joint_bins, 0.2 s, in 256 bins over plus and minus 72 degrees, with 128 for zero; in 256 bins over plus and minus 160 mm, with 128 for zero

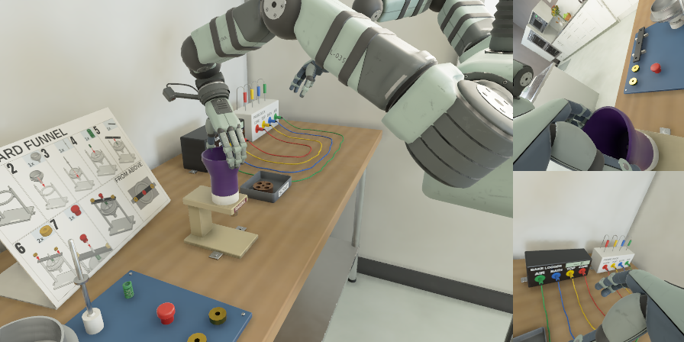R joints 140 42 57 119 69 14 36, 537 -209 1078, 35 37 -86, 72 -70 -1, 73, tips 13 -3 104, 20 82 105, 5 82 105, -8 34 55. L joints 125 -7 -2 62 -46 -101 -155, 499 164 1013, 0 -1 -100, 90 -44 0, 76, tips 23 6 104, 13 -84 104, 1 -81 106, -12 -77 102. Torso joints 714. Base. Camera 23 684 1289, 55 -73 -40, -81 -59 -3

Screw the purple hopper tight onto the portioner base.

128 128 128 128 128 128 128 228 128 128 128 128 128 128 128 128 128 128 128 128 128 128 128 128 128 128 128 195 130 130 129 127 127 129 127 127 129 127 128 128 128 128 128 128
